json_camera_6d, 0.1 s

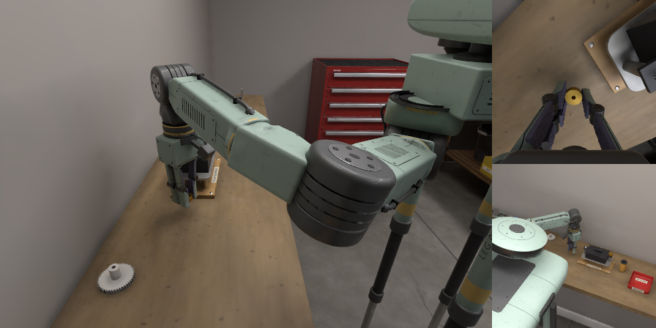R -134 68 641, 0 89 46, 58 -37 72, 24. Base. Camera 406, 1 -89 -46
{"arm": {"position": [-0.134, 0.068, 0.641], "rotation": [-0.812, -0.273, 0.516, 0.584, -0.372, 0.722], "gripper": 0.024}, "base": [0.000, 0.000, 0.000]}

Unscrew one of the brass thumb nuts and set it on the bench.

{"arm": {"position": [-0.135, 0.081, 0.647], "rotation": [-0.654, -0.352, 0.670, 0.757, -0.298, 0.582], "gripper": 0.018}, "base": [0.000, 0.000, 0.000]}
